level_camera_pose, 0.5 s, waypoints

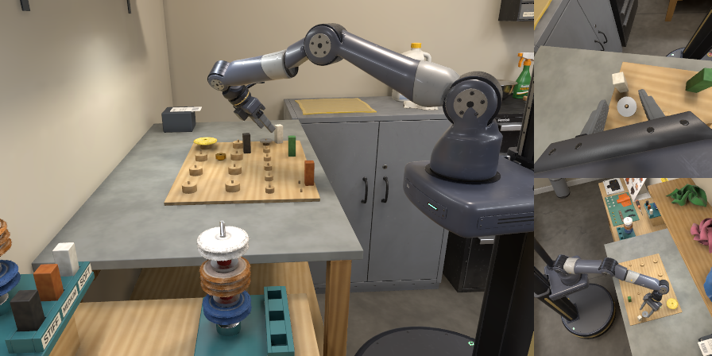R -10 330 1338, 56 76 32, 50 0 -87, 57. Base. Camera 1302, -1 36 93, 100 2 0
R498583585556576532550500413057 B500500500

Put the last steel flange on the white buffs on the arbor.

R498592585
